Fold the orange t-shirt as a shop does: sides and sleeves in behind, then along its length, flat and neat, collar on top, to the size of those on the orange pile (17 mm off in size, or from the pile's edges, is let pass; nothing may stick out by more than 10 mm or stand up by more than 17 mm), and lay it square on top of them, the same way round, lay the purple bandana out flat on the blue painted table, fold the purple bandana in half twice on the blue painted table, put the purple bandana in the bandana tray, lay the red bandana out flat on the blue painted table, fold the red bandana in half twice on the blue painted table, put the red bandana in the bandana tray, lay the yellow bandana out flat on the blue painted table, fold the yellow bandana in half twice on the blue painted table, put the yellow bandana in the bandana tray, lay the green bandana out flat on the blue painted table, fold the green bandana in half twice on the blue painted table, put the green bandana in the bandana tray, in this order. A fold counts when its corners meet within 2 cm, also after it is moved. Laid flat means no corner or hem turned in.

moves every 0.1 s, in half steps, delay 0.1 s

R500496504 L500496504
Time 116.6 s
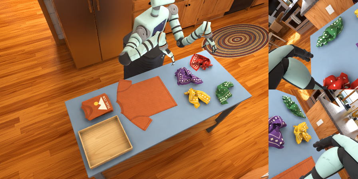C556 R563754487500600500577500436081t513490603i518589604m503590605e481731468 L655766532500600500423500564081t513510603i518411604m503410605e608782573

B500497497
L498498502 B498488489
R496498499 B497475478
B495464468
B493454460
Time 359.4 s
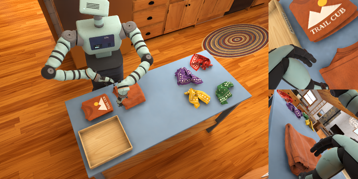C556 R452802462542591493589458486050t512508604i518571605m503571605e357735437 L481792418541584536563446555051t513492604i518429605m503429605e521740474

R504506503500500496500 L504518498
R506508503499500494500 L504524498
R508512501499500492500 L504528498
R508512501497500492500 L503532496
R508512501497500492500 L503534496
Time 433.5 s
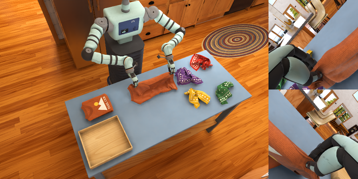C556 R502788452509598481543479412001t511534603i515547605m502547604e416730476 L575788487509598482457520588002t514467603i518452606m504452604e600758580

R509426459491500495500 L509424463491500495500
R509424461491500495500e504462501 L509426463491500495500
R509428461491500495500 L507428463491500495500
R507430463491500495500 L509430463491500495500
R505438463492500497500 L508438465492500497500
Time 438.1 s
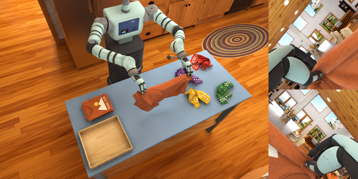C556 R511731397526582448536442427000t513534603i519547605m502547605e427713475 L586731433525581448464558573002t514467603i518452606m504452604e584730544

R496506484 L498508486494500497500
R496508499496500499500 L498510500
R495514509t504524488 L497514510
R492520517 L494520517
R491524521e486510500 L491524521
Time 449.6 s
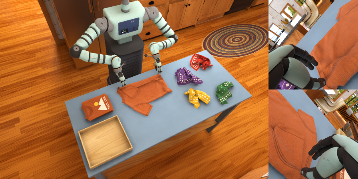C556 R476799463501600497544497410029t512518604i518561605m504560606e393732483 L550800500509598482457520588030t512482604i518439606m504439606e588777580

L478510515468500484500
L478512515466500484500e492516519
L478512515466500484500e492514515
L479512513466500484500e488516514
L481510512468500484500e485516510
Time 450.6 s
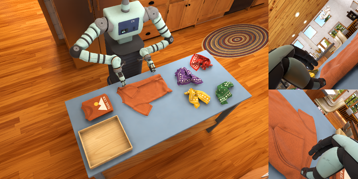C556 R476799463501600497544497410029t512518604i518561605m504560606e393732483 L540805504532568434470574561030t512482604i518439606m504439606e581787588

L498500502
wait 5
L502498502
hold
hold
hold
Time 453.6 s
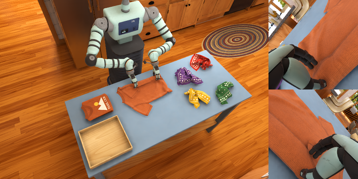C556 R500812471500600500544500410035t512516604i518564605m504564605e418747478 L546812492502600496457504590036t512485604i518436606m503436606e582779573

R500502502 L500504500
hold
L500498502500500500500
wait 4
R500498500
hold
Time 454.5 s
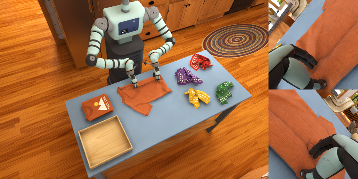C556 R500814471500600500544500410035t512516604i518564605m504564605e419748478 L547814491500600500457500590036t512485604i518436606m503436606e582779572

hold
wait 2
R500500502 L500498502
R500502502 L500500502
R498502502
R498502502 L498500502
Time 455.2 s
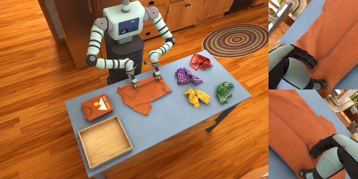C556 R500815471500600500544500410035t512516604i518563605m504564605e419749478 L547814491500600500457500590036t512485604i518436606m503436606e582779572

R498502502
R500502502t501499501
R500502502
R498502502 L500498502
hold
hold
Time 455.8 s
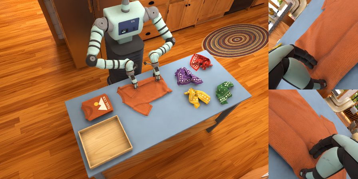C556 R500816471500600500544500410035t513516605i518563605m504563605e419750479 L547815492500600500457500590036t512485604i518436606m503436606e582779572

Rt500498500
Rm499500500 L500498500
L500500500
hold
R498502502t500496499i499503500m500503500 L498498502t500502500i500498500m500498500
R499502504 L497498504t500503500
R497502506t500495500i499504501m500504501 L497500506t500502500
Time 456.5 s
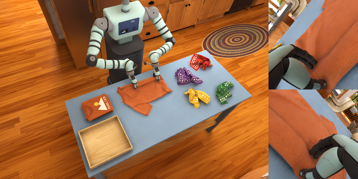C556 R500816471500600500544500410036t513515605i518564605m503564605e419750479 L547815491500600500457500590036t512485604i518436606m503436606e582779572

R497502506t500494500i500505500m500505500 L497500506t500504500i500497500m500497500
R497502506t500494500i500505500m500506500 L497500504t500502500
Rt500496500i500506500m500507500 L499500504t500505500i500495499m500495499
R497502504t500499500i500506500m500506500 L499500506t501502500i500497499m500497499
R497502504t500499500i500507500m500507500 L497500506t501505500i500493499m500493499
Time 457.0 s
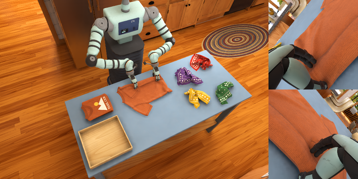C556 R499816472500600500544499410049t513508604i517569605m503569605e419750479 L546815493500600499457501590044t512489604i518432606m503432605e582780573

R497502504m501506501 L497500504t500502500i500496500m500496500
L499500504t500505500i500493500m500493500
L499500504t500504500i500494500m500494501
Ri501501500m500501501 L499500504
Ri501500500
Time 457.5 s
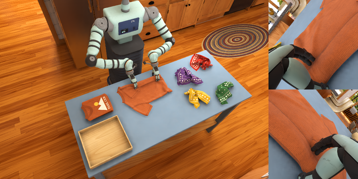C556 R499816473500600499544499410055t513507604i517575605m504575605e418750479 L545816494500600499457501590057t513494604i518424605m503425604e581781574

Ri501499500m500500501 L500502500i500500501
Rm500500501 Li500502501
Ri500498500m500500501 Li500504500m500499501
Rm500499501 Li500504500
Ri500498500 Li500504500
R500504502i500498500 Li500502500m500499501
Rm500499501 Li500501500
Ri500498501 Lm500499501
Ri500498501m500498501
hold
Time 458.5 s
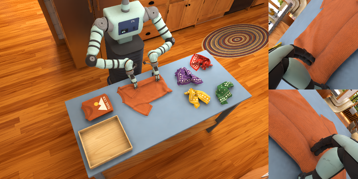C556 R499816473500600499544499410053t513507604i518573606m504573605e418750479 L545816494501600499457501590058t513496604i518426605m503424605e581781574

Ri499497500 Lm500500501
R498500502 L500498502
R498494502 L500492502i500499500
R500484502 L500482502
R500472502i500499499 L500472502
R498468502i501501499m500500499 L498470502m500501499
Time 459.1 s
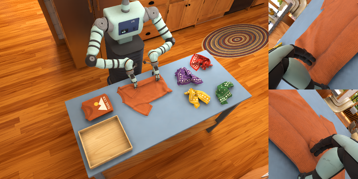C556 R499814473500600500544500410051t513507604i517570606m504571606e418750479 L546813494500600500457500590058t513496604i518425605m503424606e582780574

R498472502t500502501i501500500m500498499 L498470502t500499500i500501500m500500499
R504476498500498500500t500506500i500495500m500494499 L502474500t500493500i500507500m500506499
R506480487500494500500t500507500 L507478495502500502500t500488500i500512500m500511500
R513482472500486500500t500505500i500495500m500495500 L515480490t500488500i500512500m500512500
R519482459500480500500t500504500i500495500m500495500 L522480485504500501500t500489500i500511500m500512500
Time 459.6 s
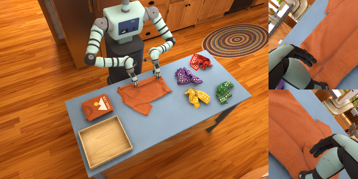C556 R500808470500600500547500412041t513512604i517566605m504566605e417745478 L547807493499600500457499590043t513489605i518433605m503432605e582779572

R524484447498474498500t500504500i500495500m500495500 L530480480504500501500t500496500i500503500m500501500
R527486440500470498500t500504500 L534482478504500503500t500502500i500501500m500501500
R528486434500468498500t500501500i500499500m500499500e513476494 L535480473506498503500t500498500i500502500m500503500
R532484430498466498500t500507499i500495499m500497499 L539482473506500503500t500493499i500506499m500505499
R532486430498464498500t500502500i501500500m500499500 L539482473504500503500t500499500i500501500m500501500
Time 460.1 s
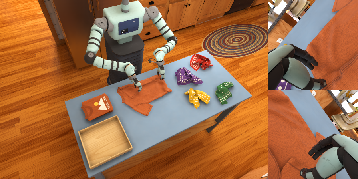C556 R507804454501600500569500428032t513516604i517561605m504561605e419740476 L555802486497600506456493590031t513483605i518440605m503439605e585773568

R530488432498466498500t500505499i500497499m500498499 L537486475504500503500t500498500i500501500m500501500
R527490438498470498500t500499501i500502501m500501501 L534486478504500501500t501491498i500506499m500504499
R524490447498474498500 L528488482504500501500t500499500i500501500m500501500
R517492462498480496500 L521490487i500499500m500501500
R511492476498486496500t500499500 L513492492502500500500
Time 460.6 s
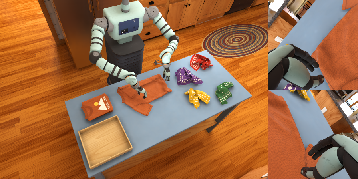C556 R515802436502600500587498450029t513519605i518560606m504561606e428737475 L565800480494599511457488589019t513476604i518445605m503443605e586768564

R505494489 L506494497
R500496498
hold
hold
hold
R499498504500498500500
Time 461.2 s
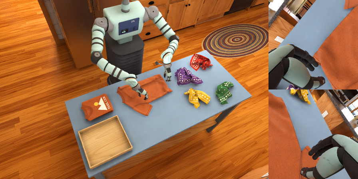C556 R516801433504600499589496454030t513518605i518560606m504561606e430738475 L566799479494599511457487589024t513479604i518442605m503442605e586767563

B502500500
B511499500
R500498500 L500498500 B525497500
B536496500
B540496500
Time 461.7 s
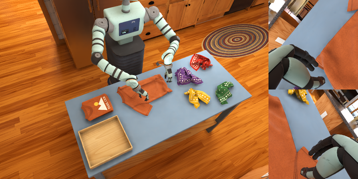C556 R518800428504600498589496455030t513518605i518560606m504561606e432739470 L568798473495599511457488589024t513479604i518442605m503442605e588767558

B537496500
B527497500
B512499500
hold
hold
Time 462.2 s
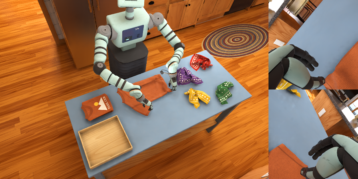C556 R524803412503600500589497455030t513518605i518560606m504561606e437738455 L574800457494599512457487589024t513479604i518442605m503442605e594767543

hold
hold
hold
hold
hold
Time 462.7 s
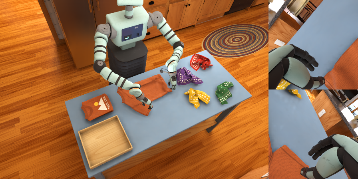C556 R524802413503600500589497455030t513518605i518560606m504561606e438739456 L574799458494599512457487589024t513479604i518442605m503442605e593767543

hold
hold
R500500502 L500502502
R500508500 L502510500
R500514500 L502516500
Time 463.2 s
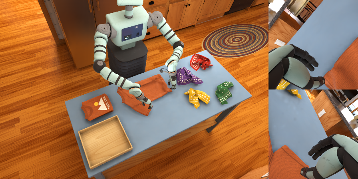C556 R524802414504600499589496455030t513518605i518560606m504561606e438739455 L573800459494599511457487589024t513479604i518442605m503442605e594767543

R500518502 L502520502
R500522502 L502526504
R500524502 L504532503
R500526502498500500500 L504534501
R498526500 L504532501
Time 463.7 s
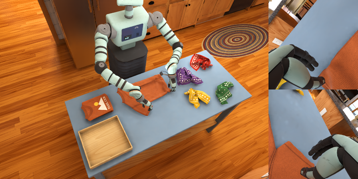C556 R524809413503600499589496455030t513518605i518560606m504561606e439743456 L575808459494599512457487589024t513479604i518442605m503442605e593770545

R500522500 L502528502
R500518502 L502524502498500498500
R498514502 L502518502
R498508502 L500510502
hold
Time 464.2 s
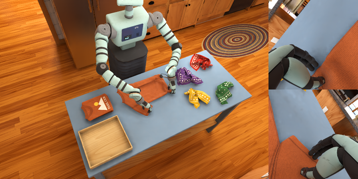C556 R524815413503600499589496455030t513518605i518560606m504561606e441747457 L576815459495599511457488589024t513479604i518442605m503442605e591772546

L500498502
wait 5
R500500502 L498498502
R500502502 L498500502
R498504502 L499502504
R498504502
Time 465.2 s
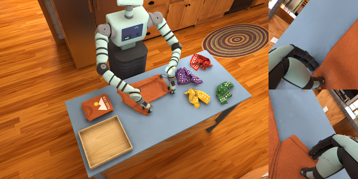C556 R524816413503600499589496455030t513518605i518560606m504561606e442748458 L576816459495599511457488589024t513479604i518442605m503442605e591773546

R499506504
L500502502
Rm500500499 L500504500
hold
hold
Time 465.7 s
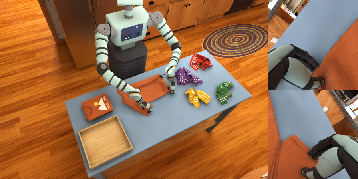C556 R524816413503600498589497455029t512518604i518560606m504561605e442748458 L576816459495599510457489589024t513479604i518442605m503442605e591773546

Rt501499500i500500499 Lm500499500
hold
Li500499501
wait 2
Rt501504500i500498500m500499500
Rt501508499i500495500m500498500
Rt502515497i500491499m500496499 L499504504t500498500i500501500
R498506502t503522493i500487496m500493498 Lt501492499i500505499m500502500
R496504502t503521493i499487496m500492498 L499504506t501484496i500511497m500505499
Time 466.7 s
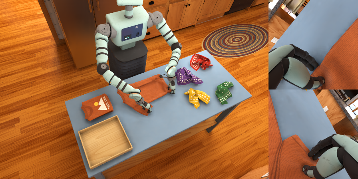C556 R524816413503600499589497455017t513527603i518555604m504558604e442748458 L576816459495599510457489589024t513478604i518442605m503442605e591773546

R495502505t501513496 L497504506t502476491i499517494m500509497
R495502505t501509497i499492498m500495500 L497502506t502477490i499516494m500509497
R495504505t501508497i500492498 L497498506m500507498
R493504505t501510496i500490497m500495499 L497498506t502485493i500512496
Rt501509497i500491497m500496499 L497500506t502484493i500513495m500505499
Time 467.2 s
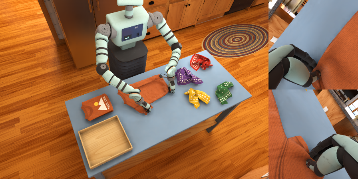C556 R524817413504600498589496455001t514537600i517550603m504551603e441748458 L575817460495599511457488589002t513465601i517451603m503449603e591773547

R493506505t501513494i500487495m500494498 L497502506i500514495
R493506505t502515493i500486495 Lt502483492i500515494m501506498
R493506505m500494499 L497504504t502482492m501506498
R493506505i499485494m500494498 Lt502482491i499516494m501507498
R493508505t501516492i498485494 L496502502t502481491
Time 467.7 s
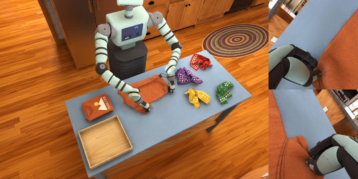C556 R523817414504600498589496455000t515537601i518549604m503548603e440748458 L575817461495599510457489589001t514465602i520452604m504450604e591774548

Rt501517492i498484494m501494498
R494506503 Lt502480491m500508497
Lt502480490i497516493
Rt502518491i501483493m500494497
Lt502479490
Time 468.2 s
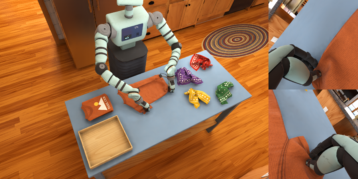C556 R522816414504600498589496455000t514537601i516549605m504547604e439748458 L575816461495599510457489589000t514465602i520453604m504451605e591774548

Li496516493m500508496
R496506502t502519490m500493497
Lm500509496
Li498517492
Rt502519491 Li498517492
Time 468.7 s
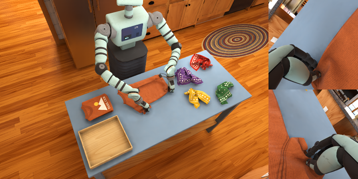C556 R522817414504600498589496455000t514537601i522545604m504547603e439748458 L574816461495599510457489589000t512465603i518453605m504451605e591774548

Ri495487494 Lt504478489
L502506502
hold
Rt503519490i496486493m501493497
R498504502 L496504500
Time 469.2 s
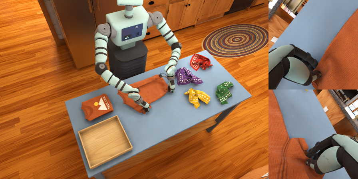C556 R522816414504600498589496455000t513538602i520546604m503547604e439748458 L575816461495599510457489589000t513465603i520453605m504451605e591774548

R497498504500502500500 L496500500500500500500
R495490507498504498500i497485493m500492497 L496496502498500500500
R491480511498504496500 L498490502496500499500
R490472517497504494500 L499484504492500497500
R490466519495506495500t503520490 L497478506492500497500
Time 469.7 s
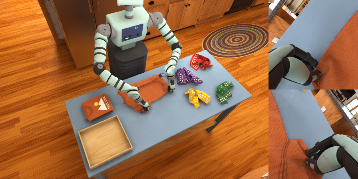C556 R521814415506600497588493452000t513538602i521545604m503546604e436746457 L575815461496600508456491590000t513465603i520453605m504451605e592774549

R490468519495508495500 L497480506492500497500
R491472521497508492500 L499484504491500495500
R491478521497508492500m501492496 L499486504491500495500
R491482521495508493500i495485493 L499488504489500495500
R489482522493510493500 L499490506489500495500
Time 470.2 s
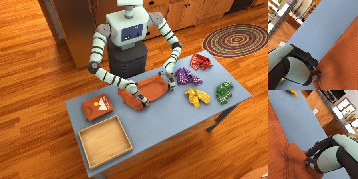C556 R519807420512599492583486446000t514538602i521545604m504547604e427744457 L574811462500600499456501590000t513465603i520453605m504451605e593775552

R487482526493510493500 L497490510489500493500
R485482528493512491500t503520489m500491496 L497490510487500494500i496517492
R485484528493512491500 L497490510485500494500
R485486528491512491500 L495492511485500494500m500507497
R486486530491514491500i497484492 L495492511485500492500
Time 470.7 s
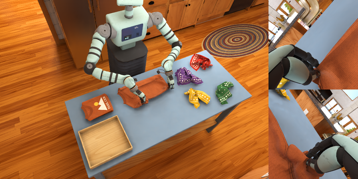C556 R515802426518597483575475439000t513538602i520545605m503546604e419750460 L574809463506599487457514589000t512463602i521454605m504453604e594777556

R486488530491514489500 L495494511485500492500
R486490530491514489500 L496494513485500494500
R486492530493514491500e484528518 L496494513485500494500t504479489
R486494530493514491500t505521489i500483492e486528518 L496496513485500492500
R487498528491514491500e489534522 L496498513487500492500m500507496
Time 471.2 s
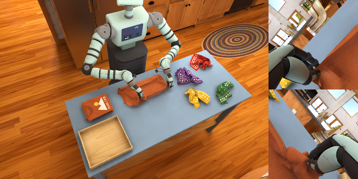C556 R512800433524593474565464433000t511538602i516546605m503547605e412758465 L573808465512596475458528586000t512463602i521454605m504454604e594780563

R487502528489514491500e493538523 L494500513487500494500i495516492
R488504530487514494500 L494500513485500494500
R488508532487514494500 L494502513483500492500
R486512532487516492500 L492502515483500492500m501507497e497510521
R486514532487518492500 L490504517483500492500e497510521
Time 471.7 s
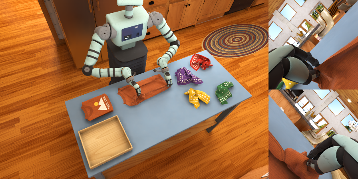C556 R508801441527587459551451429000t511538602i517546605m503547605e410769472 L572808468519589460461545580000t512462602i521455605m503454604e593783569

R486514532487518492500 L492506517483500492500e495510521
R486516532487516494500 L494506515483500492500
R487516528487514494500 L494504515485500492500
R489516526487514494500 L494506515487500492500
R489514524489514495500 L494504513487500494500
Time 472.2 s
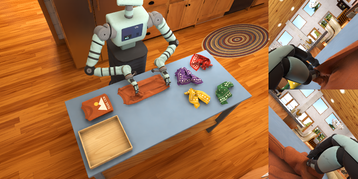C556 R504806449526579445536439429000t511538602i517546605m503547605e410782484 L570810472526581447465559572000t512462602i522455605m503454604e591786575

R491512521491512495500 L495504511489500495500
R494510515494508497500 L497504508492500497500
R495506511496504497500 L497500506494500497500
R497502506498502498500
R499500504498502500500 L498498502
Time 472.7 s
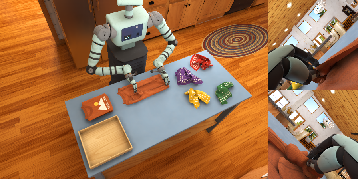C556 R502809453524575438527434430000t511538602i517546605m503547605e411788491 L569811474529575440467566567000t512462602i522455605m503454604e589788578

hold
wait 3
R496498502 L498498502
R495500505 L497500504
R491502507 L495500509
R489504509 L495500511
